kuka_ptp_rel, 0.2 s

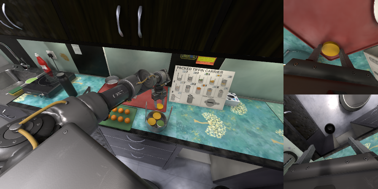R joints -5 132 -6 120 -57 30 128, 355 -524 327, 0 0 -100, 0 100 0, 110. L joints 81 4 -134 24 -58 51 4, 652 215 21, -15 -23 -96, 86 -51 -1, 57. Torso joints 803. Base. Head 33 44. Camera 119 44 663, 61 39 -69, 54 -84 0

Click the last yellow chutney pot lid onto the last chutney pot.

L: PTP_REL {A1 0.98, A2 0.90, A3 2.84, A4 1.67, A5 -2.49, A6 -2.42, A7 -1.55}
L: GRIP(47.4)
